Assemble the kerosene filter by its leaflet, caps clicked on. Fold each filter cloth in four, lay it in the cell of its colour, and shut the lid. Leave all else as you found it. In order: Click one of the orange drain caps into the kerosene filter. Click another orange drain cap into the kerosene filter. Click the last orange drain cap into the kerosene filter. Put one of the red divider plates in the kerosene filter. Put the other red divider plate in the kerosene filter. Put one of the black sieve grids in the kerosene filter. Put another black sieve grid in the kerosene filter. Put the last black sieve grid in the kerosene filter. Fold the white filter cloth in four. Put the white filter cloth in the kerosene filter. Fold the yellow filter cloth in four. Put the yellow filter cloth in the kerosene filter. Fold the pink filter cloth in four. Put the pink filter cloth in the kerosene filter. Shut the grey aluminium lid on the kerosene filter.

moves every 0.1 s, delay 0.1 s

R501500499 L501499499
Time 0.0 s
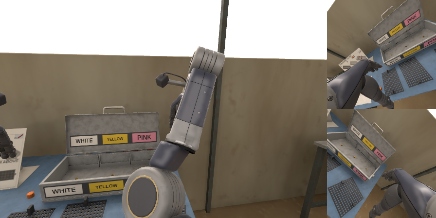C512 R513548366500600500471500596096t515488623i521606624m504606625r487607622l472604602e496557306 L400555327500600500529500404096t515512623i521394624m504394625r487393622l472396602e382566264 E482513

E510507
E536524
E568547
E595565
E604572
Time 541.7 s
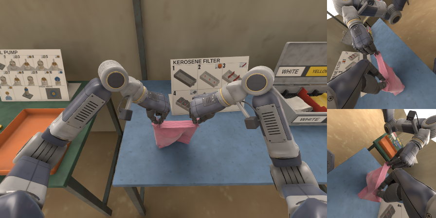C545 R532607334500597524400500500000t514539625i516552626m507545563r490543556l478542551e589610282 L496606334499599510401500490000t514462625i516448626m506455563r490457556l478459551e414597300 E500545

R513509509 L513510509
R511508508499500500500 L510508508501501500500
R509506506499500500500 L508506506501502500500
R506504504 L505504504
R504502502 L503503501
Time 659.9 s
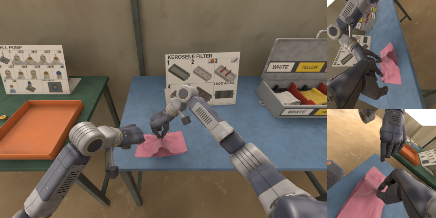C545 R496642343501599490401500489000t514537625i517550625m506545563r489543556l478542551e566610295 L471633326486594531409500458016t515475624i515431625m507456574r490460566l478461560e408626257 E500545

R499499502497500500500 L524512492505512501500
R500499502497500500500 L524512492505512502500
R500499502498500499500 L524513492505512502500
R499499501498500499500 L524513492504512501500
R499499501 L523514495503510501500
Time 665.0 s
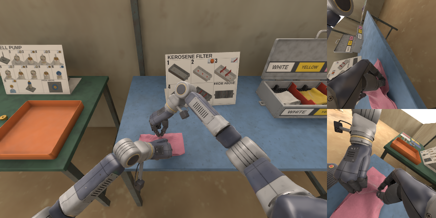C545 R495642345502599483401500489000t514536625i517550625m506545563r489543556l478542551e562607298 L498653327496588547400500491000t512457625i517449626m507456571r490460563l479461557e416630259 E500545

Lm500500497r500500497l500500498
Lm500500497r500500497l500500498
Lm500500497l500499498
Lm500500497r500499498l500499498
Lm500500497
Lm500499498r500499499l500499499
Lm500499498r500499499l500499499
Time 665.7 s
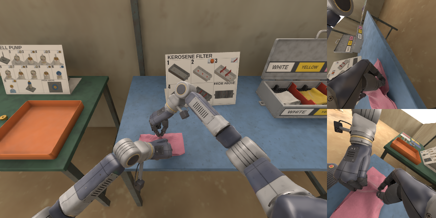C545 R495642345502599483401500489000t514536625i517550625m506545563r489543556l478542551e562607298 L498653327496588547400500491000t512457625i517449626m507456564r490459558l479460552e416630259 E500545

Ll500499499
Lr499499499l500499499
Lr499499499
Lr499499499
Lr500498499
hold
Lr500499500
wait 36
Lt505480492i504521490m500500501l500500501
L498501499t504497498i501503498m500499503r500500503l500500503
Lt503516500i498483501m500500507r500504506l501502506
Lt503522500i498478501m500502510r500503508l501502507
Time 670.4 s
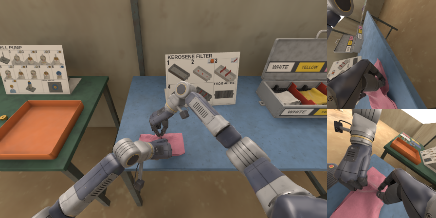C545 R495642345502599483401500489000t514536625i517550625m506545563r489543556l478542551e562607298 L497653327496588547400500491000t513458625i517447626m507455565r490457558l478458553e416630259 E500545

Lt501521500i498476499m500503506
Lt500513499i499480498m500501504r500500504l500501503
Lt500508499i500486498
Li500497500
Lt501504500i500504501
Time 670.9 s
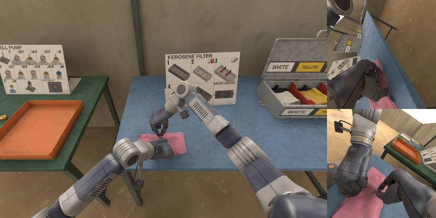C545 R495642345502599483401500489000t514536625i517550625m506545563r489543556l478542551e562607298 L497653327495588547400500491027t514480624i515419624m507457573r490460566l478461559e415630258 E500545

Lt501493500i500506501
Lt502483498i502513499m500500498r500499498l501499498
Lt502476495i502519497m500500497r500500497
Lt502480495i502517497m500500497r500500497l501499497
Lt500493499i500506499m500500497r500500497
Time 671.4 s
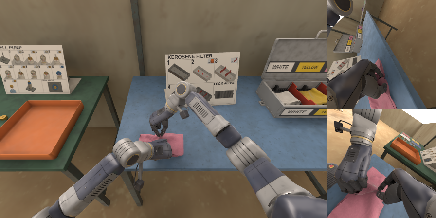C545 R495642345502599483401500489000t514536625i517550625m506545563r489543556l478542551e563607298 L497653327495588547400500491001t516463621i516436623m507457571r490460564l479460558e416630258 E500545

Lt499521504i499487503m500500502r500500502l500500502
Lr500500502l500500502
Li499487503
Li499491501m499500502r500500502l500501501
hold
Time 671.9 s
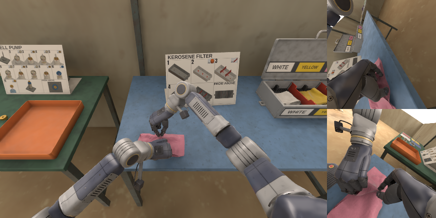C545 R495642345502599483401500489000t514536625i517550625m506545563r489543556l478542551e563607298 L497653327495588547400500491022t515480624i515428625m507457573r490460564l479460558e416630259 E500545

Li500494500
hold
Li500498500
R500499499499500500500 L500500499
R500499500498500500500 L500498499499500500500
